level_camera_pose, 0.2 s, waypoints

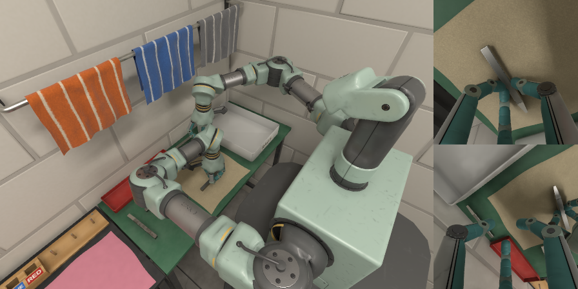R -83 675 719, -11 99 9, -19 6 -98, 42, tips 0 -29 147, 25 14 147, -25 14 147. L -35 790 572, 0 100 0, -78 0 62, 6, tips 0 18 146, 6 -5 143, -4 -5 144. Base. Camera 1625, -2 72 70, 100 3 0
R479669430489599509481506402042t500500500i500500500m500500500 L491697393500600500422500562006t500500500i500500500m500500500 B500500500

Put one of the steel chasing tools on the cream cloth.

R479669429489599509482506402042 L491697393500600500422500563000t500498499i498502499m502502499
